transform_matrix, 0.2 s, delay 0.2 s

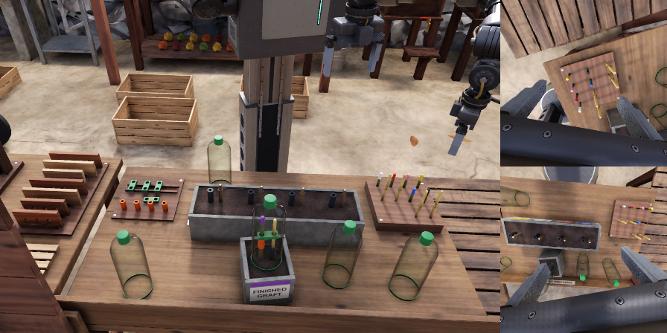R 457 26 1283, 0 0 -100, 0 100 0, 110. L 534 371 1060, 0 0 -100, 68 -73 0, 110. Base. Camera 1250 -445 1689, -75 21 -63, 26 97 2
right matrix: -1.000 0.000 -0.001 0.457 0.000 1.000 0.000 0.026 0.001 0.000 -1.000 1.283; gripper: 0.110
left matrix: 0.734 0.679 0.000 0.534 0.679 -0.734 -0.004 0.371 -0.002 0.003 -1.000 1.060; gripper: 0.110
base: 0.000 0.000 0.000

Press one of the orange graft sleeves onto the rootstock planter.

right matrix: -0.998 0.057 0.000 0.451 0.057 0.998 -0.001 0.003 0.000 -0.001 -1.000 1.263; gripper: 0.070
left matrix: 0.786 0.619 0.000 0.539 0.619 -0.786 -0.005 0.367 -0.003 0.004 -1.000 1.053; gripper: 0.070
